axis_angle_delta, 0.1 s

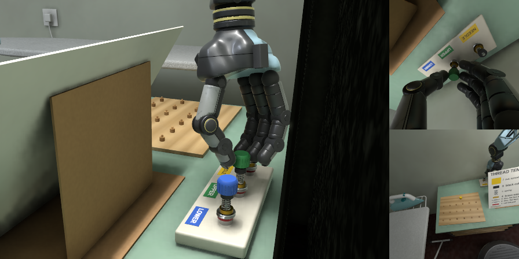R 794 -39 858, 13 -16 -98, 74 67 -1, 24, tips 0 -25 176, 30 19 177, 0 22 179, -30 19 177. Camera 843 -566 1077, -21 92 -34, 97 23 2

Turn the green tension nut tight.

position: 0.0 -0.1 0.0; rotation: 0.00 0.00 1.00 11.5; gripper: 2.6; thumb: 0.0 -0.1 0.0; index: 0.0 0.2 0.0; middle: 0.0 0.0 0.0; ring: 0.0 0.2 0.0
